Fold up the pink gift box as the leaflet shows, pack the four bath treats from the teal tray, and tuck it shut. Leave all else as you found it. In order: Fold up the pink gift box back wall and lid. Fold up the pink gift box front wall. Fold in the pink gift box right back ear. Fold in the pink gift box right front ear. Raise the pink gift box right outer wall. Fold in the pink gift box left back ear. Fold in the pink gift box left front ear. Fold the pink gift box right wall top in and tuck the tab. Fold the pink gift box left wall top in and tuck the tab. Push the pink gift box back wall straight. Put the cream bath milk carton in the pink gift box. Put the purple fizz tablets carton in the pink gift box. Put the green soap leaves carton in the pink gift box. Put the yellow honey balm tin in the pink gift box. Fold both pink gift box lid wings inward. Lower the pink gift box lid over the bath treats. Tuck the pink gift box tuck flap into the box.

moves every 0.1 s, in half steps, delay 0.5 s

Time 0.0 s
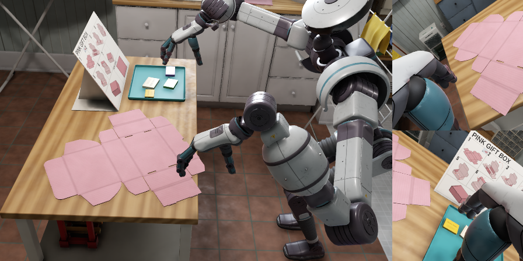C538 R498681608500600500400500499119t521486652i530630654m506630655e553661716 L519688457500600500600500501119t521513652i530370654m506370654e623712430

hold
R500498500 L500498500
R500490500e495510494 L500490500e509482495
R502480499e494514490 L500480500e515466493
R503470500e495504488 L502470499e515456493
R501464502e498492489 L503464500e515452493
R500458500e498486489 L501456502e512444492
R500448500e498480486 L500448500e512440492
R500446500501500502500e498476486 L499446498e509438492
R500450500e498474489 L500448500e509442495
R500456500e501472492 L500454500501500502500e509450498
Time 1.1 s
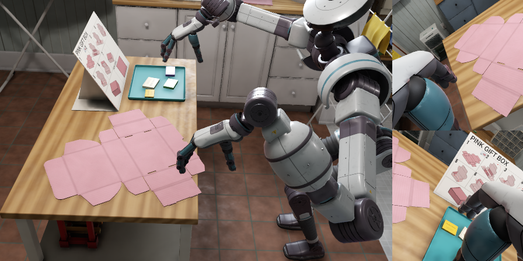C538 R498675608499600500400499499119t521486652i530630654m506630655e552662714 L519683457500600500600500501119t521513652i530370654m506370654e625703428

R500456500e502470493 L500454500e509450498
R500454500e502468493 L500456500e507450496
R500458500e502470493 L500458500498500501500e506454498
R500458500e502470493 L500458500e504454499
R500458500e503468495 L500458500e504454499
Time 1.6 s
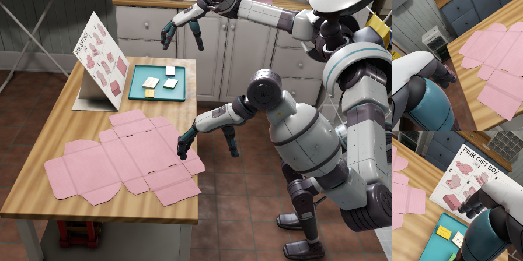C538 R498662608499600500400499499119t521486652i530630654m506630655e551655711 L520669457500600500600500501119t521513652i530370654m506370654e628686426

R500458500e503468495 L500460500e504456499
R500460500e503468495 L500460500e504456499
R500460500e505468496 L500458500e504456499
R500460500e505468496 L500460500e506458500
R500458500e506466495 L500458500e506456500
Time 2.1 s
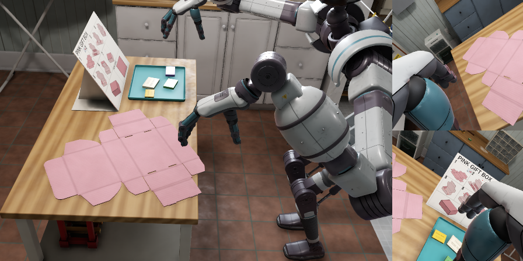C538 R498650608499600500400499499119t521486652i530630654m506630655e552647709 L520657457499600500600501501119t521513652i530370654m506370654e629673425

R502452499498500501500e506462495 L500454500e506452500
R502456499e509464495 L501456502e506454500
R500454500e508462493 L501454502501500502500e507452502
R500454500501500502500e510460494 L500454500e507452502
R501454502e512458495 L502454499e507450502
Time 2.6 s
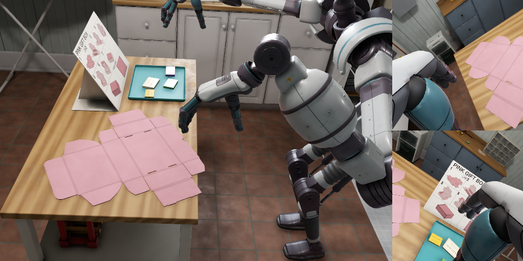C538 R498639608499600500400499499119t521486652i530630654m506630655e553638707 L520646457499600500600501501119t521513652i530370654m506370654e630661425

R500460500e515460495 L500458500e507454502
R500460500e515462493 L500456500e505452503
R502458499e518464493 L500458500e507454505
R502458499e519462491 L500460500e508454506
R500466500e522466492 L500466500e508456506
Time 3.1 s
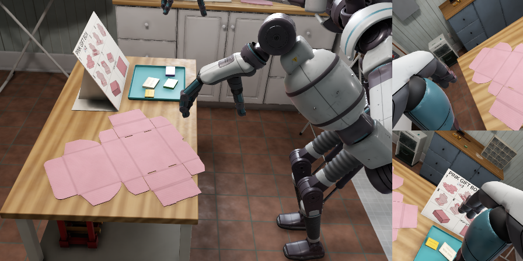C538 R498626608498600500400498499119t521486652i530630654m506630655e556627706 L520633457498600501600502501119t521513652i530370654m506370654e632648426

R498476501e525472492 L500474500e511460506
R498488501500500497500e522482492 L498486501499500498500e509468508
R497496500e515498490 Le504480505
R496508498e505516490 L496506501500500497500
R496508498
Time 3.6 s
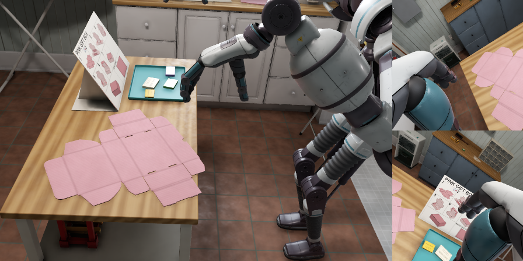C538 R498614608498600500400498499119t521486652i530630654m506630655e560617703 L520622457498600501600502501119t521513652i530370654m506370654e633635427

hold
R501490502 L502492499
hold
hold
B500502500
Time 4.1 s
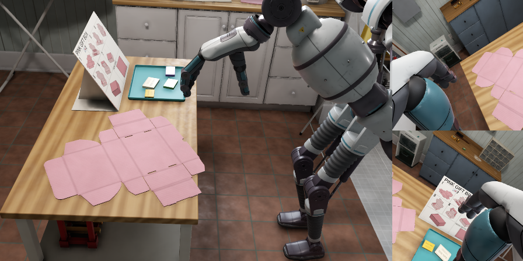C538 R498614608500600500400500499119t521486652i530630654m506630655e564617701 L519621458500600501600500501119t521513652i530370654m506370654e634631428

B501506500
B502510500
B503514500
B504519500
B505522500
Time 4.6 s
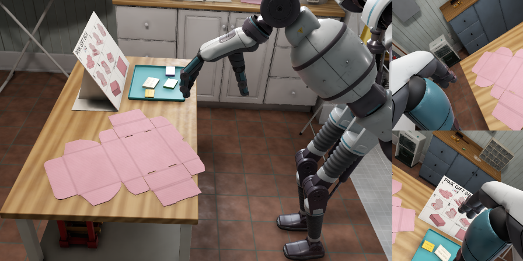C538 R498613608499600500400499499119t521486652i530630654m506630655e564617701 L519620457500600500600500501119t521513652i530370654m506370654e634631428

B505525500
B506528499
B506531499
B507534500
B507536500
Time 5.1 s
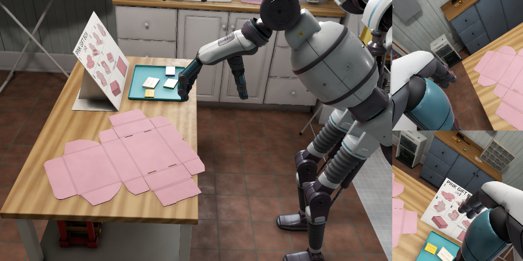C538 R496613601499600500400499499119t521486652i530630654m506630655e562617693 L518620450500600500600500501119t521513652i530370654m506370654e632631420

B507537500
B508538499
B508538499
B508538499
B508538500
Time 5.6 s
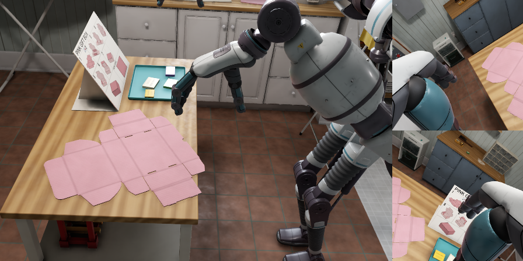C538 R493613585499600500400499499119t521486652i530630654m506630655e559617676 L515620434500600500600500501119t521513652i530370654m506370654e629631403

B508537500
B507536500
B506535500
B506532500
B506529499
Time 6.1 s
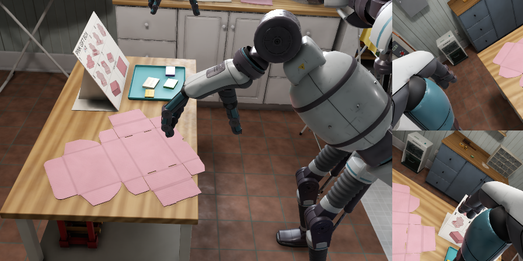C538 R489613565499600500400499499119t521486652i530630654m506630655e555617655 L510620414500600500600500501119t521513652i530370654m506370654e624631382

B506526499
B505523500
B504520500
B503516500
B502512500
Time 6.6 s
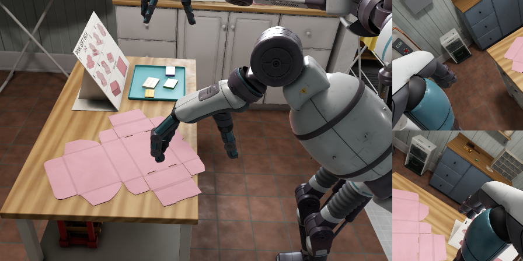C538 R486613546499600500400499499119t521486652i530630654m506630655e552617637 L507620395500600501600500501119t521513652i530370654m506370654e621631364

B502508500
hold
hold
hold
hold
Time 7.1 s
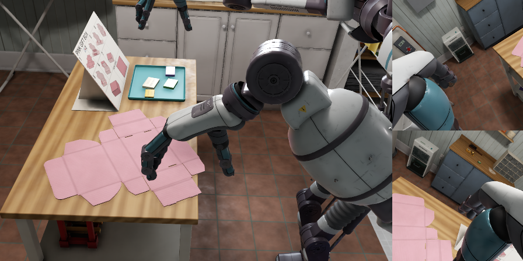C538 R483613535499600500400499499119t521486652i530630654m506630655e550617628 L504620384500600501600500501119t521513652i530370654m506370654e619631354

hold
hold
hold
hold
hold
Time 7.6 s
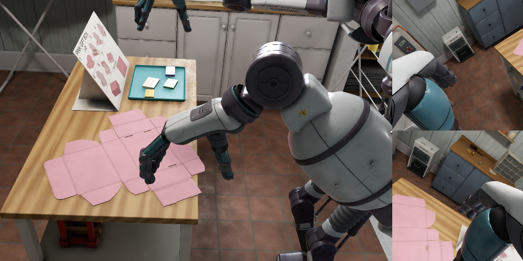C538 R483613535499600500400499499119t521486652i530630654m506630655e550617627 L504620383500600500600500501119t521513652i530370654m506370654e618631353

hold
hold
Lt513492503i501494498m500498500
Lt553461499i502482492m500487498
Lt573424480i505464478m500462489
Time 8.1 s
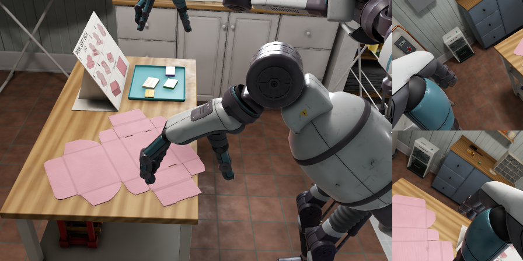C538 R483613534499600500400499499119t521486652i530630654m506630655e550617627 L504620383500600500600500501119t521513652i530370654m506370654e618631353

Lt557396454i507460470m500449477
Lt504394441i506469473m501464481
Lt477428457i503485484m501483487
Lt473464479m500490490
Lt486491496i500497495
